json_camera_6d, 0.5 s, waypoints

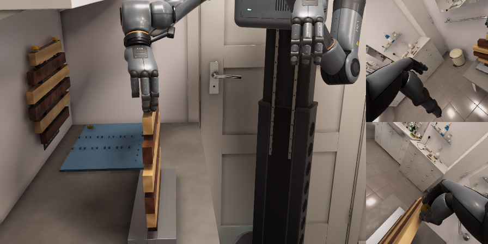R -80 -45 953, 1 94 33, 17 32 -93, 21, tips 17 25 124, 25 61 125, 6 63 125, -13 40 67. L 266 -154 919, 2 94 33, 23 -32 92, 96, tips 17 13 122, 29 -106 123, 6 -107 125, -18 -107 121. Camera 627, -2 -94 -33
{"right": {"position": [-0.080, -0.045, 0.953], "rotation": [0.985, -0.069, 0.159, 0.173, 0.322, -0.931], "gripper": 0.021, "thumb": [0.017, 0.025, 0.124], "index": [0.025, 0.061, 0.125], "middle": [0.006, 0.063, 0.125], "ring": [-0.013, 0.040, 0.067]}, "left": {"position": [0.266, -0.154, 0.919], "rotation": [-0.973, -0.059, 0.224, 0.231, -0.325, 0.917], "gripper": 0.096, "thumb": [0.017, 0.013, 0.122], "index": [0.029, -0.106, 0.123], "middle": [0.006, -0.107, 0.125], "ring": [-0.018, -0.107, 0.121]}}

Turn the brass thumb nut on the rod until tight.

{"right": {"position": [-0.081, -0.044, 0.953], "rotation": [0.886, 0.142, -0.441, -0.463, 0.299, -0.834], "gripper": 0.002, "thumb": [0.018, 0.038, 0.121], "index": [0.025, 0.056, 0.123], "middle": [0.006, 0.056, 0.122], "ring": [-0.013, 0.040, 0.064]}, "left": {"position": [0.265, -0.154, 0.919], "rotation": [-0.973, -0.059, 0.225, 0.231, -0.325, 0.917], "gripper": 0.096, "thumb": [0.017, 0.013, 0.122], "index": [0.029, -0.106, 0.123], "middle": [0.006, -0.107, 0.125], "ring": [-0.018, -0.107, 0.121]}}
